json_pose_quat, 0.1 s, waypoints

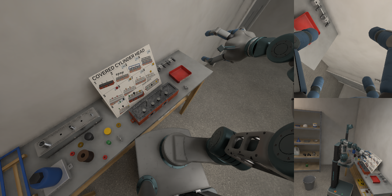R 421 -245 380, 85 5 -53, 38 -75 54, 125, tips 0 -71 157, 73 0 157, 0 73 157, -73 0 157. Base. Head -10 58. Camera 8 151 696, 52 -9 -85, -17 -99 0
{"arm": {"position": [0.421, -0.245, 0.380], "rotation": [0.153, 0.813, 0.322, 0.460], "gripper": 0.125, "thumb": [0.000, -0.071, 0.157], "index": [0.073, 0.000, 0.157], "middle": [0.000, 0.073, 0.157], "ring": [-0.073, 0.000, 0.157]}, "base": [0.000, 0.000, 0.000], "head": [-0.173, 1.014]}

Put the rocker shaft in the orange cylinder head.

{"arm": {"position": [0.447, -0.201, 0.323], "rotation": [0.232, 0.791, 0.395, 0.405], "gripper": 0.104, "thumb": [0.000, -0.062, 0.157], "index": [0.061, 0.000, 0.157], "middle": [0.000, 0.061, 0.157], "ring": [-0.061, 0.000, 0.157]}, "head": [-0.173, 1.008]}
